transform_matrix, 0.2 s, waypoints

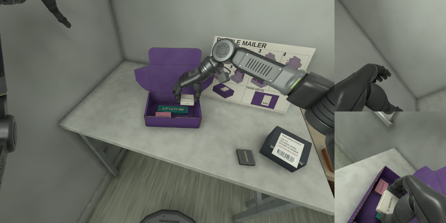R 546 -50 137, 1 0 -100, 1 100 0, 49, tips 14 12 124, 21 76 125, 4 76 125, -13 76 122, -28 73 109. L 620 331 430, 64 -6 -77, -77 7 -64, 84, tips 15 3 125, 21 -96 125, 4 -96 125, -13 -96 122, -27 -95 107. Base. Head 3 44. Camera 111 5 544, 67 4 -75, 5 -100 0
right matrix: -1.000 0.015 0.005 0.546 0.015 1.000 0.003 -0.050 -0.005 0.003 -1.000 0.137; gripper: 0.049; thumb: 0.014 0.012 0.124; index: 0.021 0.076 0.125; middle: 0.004 0.076 0.125; ring: -0.013 0.076 0.122; little: -0.028 0.073 0.109
left matrix: -0.089 -0.765 0.638 0.620 -0.996 0.067 -0.059 0.331 0.002 -0.640 -0.768 0.430; gripper: 0.084; thumb: 0.015 0.003 0.125; index: 0.021 -0.096 0.125; middle: 0.004 -0.096 0.125; ring: -0.013 -0.096 0.122; little: -0.027 -0.095 0.107
base: 0.000 0.000 0.000
head: 0.052 0.768

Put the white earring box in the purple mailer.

right matrix: -1.000 0.015 0.005 0.544 0.015 1.000 0.002 -0.049 -0.005 0.002 -1.000 0.122; gripper: 0.035; thumb: 0.014 0.034 0.120; index: 0.021 0.065 0.123; middle: 0.004 0.069 0.124; ring: -0.012 0.073 0.121; little: -0.028 0.072 0.109
left matrix: -0.089 -0.765 0.638 0.620 -0.996 0.068 -0.058 0.332 0.000 -0.640 -0.768 0.430; thumb: 0.015 0.004 0.124; ring: -0.013 -0.097 0.122; little: -0.027 -0.097 0.106
